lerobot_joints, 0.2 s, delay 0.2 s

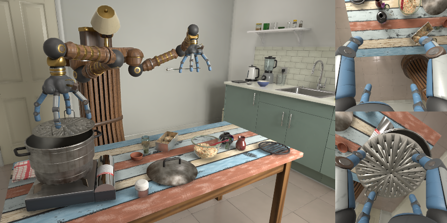R joints -3 106 87 75 75 97 -127, 672 -637 351, -1 0 -100, -59 -81 0, 184, tips 0 -102 179, 89 0 182, 0 102 179, -89 0 182. L joints 65 109 -65 101 -69 100 -23, 639 347 483, 15 -6 -99, 39 -91 12, 195, tips 0 110 179, 110 0 179, 0 -110 179, -110 0 179. Torso joints 237. Camera 1621 -1005 641, -65 71 -28, 73 68 1
{"right_j1.pos": -3.0, "right_j2.pos": 105.7, "right_j3.pos": 87.0, "right_j4.pos": 74.8, "right_j5.pos": 75.1, "right_j6.pos": 97.3, "right_j7.pos": -126.8, "right_grip.pos": 94, "right_thumb_x.pos": 0.0, "right_thumb_y.pos": -102.1, "right_thumb_z.pos": 178.8, "right_index_x.pos": 89.2, "right_index_y.pos": 0.0, "right_index_z.pos": 182.1, "right_middle_x.pos": 0.0, "right_middle_y.pos": 101.8, "right_middle_z.pos": 178.9, "right_ring_x.pos": -89.1, "right_ring_y.pos": 0.0, "right_ring_z.pos": 182.1, "left_j1.pos": 65.4, "left_j2.pos": 108.7, "left_j3.pos": -65.1, "left_j4.pos": 101.4, "left_j5.pos": -69.2, "left_j6.pos": 100.3, "left_j7.pos": -23.0, "left_grip.pos": 100, "left_thumb_x.pos": 0.0, "left_thumb_y.pos": 109.8, "left_thumb_z.pos": 178.8, "left_index_x.pos": 109.9, "left_index_y.pos": 0.0, "left_index_z.pos": 178.8, "left_middle_x.pos": 0.0, "left_middle_y.pos": -109.8, "left_middle_z.pos": 178.8, "left_ring_x.pos": -109.9, "left_ring_y.pos": 0.0, "left_ring_z.pos": 178.8, "t1.pos": 236.8}

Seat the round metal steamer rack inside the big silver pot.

{"right_j1.pos": 0.2, "right_j2.pos": 104.5, "right_j3.pos": 88.6, "right_j4.pos": 70.9, "right_j5.pos": 77.0, "right_j6.pos": 95.9, "right_j7.pos": -125.7, "right_grip.pos": 95, "right_thumb_x.pos": 0.0, "right_thumb_y.pos": -102.2, "right_thumb_z.pos": 178.8, "right_index_x.pos": 146.1, "right_index_y.pos": 0.0, "right_index_z.pos": 155.1, "right_middle_x.pos": 0.0, "right_middle_y.pos": 102.2, "right_middle_z.pos": 178.8, "right_ring_x.pos": -145.5, "right_ring_y.pos": 0.0, "right_ring_z.pos": 155.0, "left_j1.pos": 65.4, "left_j2.pos": 108.7, "left_j3.pos": -65.2, "left_j4.pos": 101.4, "left_j5.pos": -69.2, "left_j6.pos": 100.3, "left_j7.pos": -23.0, "left_grip.pos": 100, "left_thumb_x.pos": 0.0, "left_thumb_y.pos": 109.8, "left_thumb_z.pos": 178.8, "left_index_x.pos": 109.9, "left_index_y.pos": 0.0, "left_index_z.pos": 178.8, "left_middle_x.pos": 0.0, "left_middle_y.pos": -109.9, "left_middle_z.pos": 178.8, "left_ring_x.pos": -109.9, "left_ring_y.pos": 0.0, "left_ring_z.pos": 178.8, "t1.pos": 236.8}
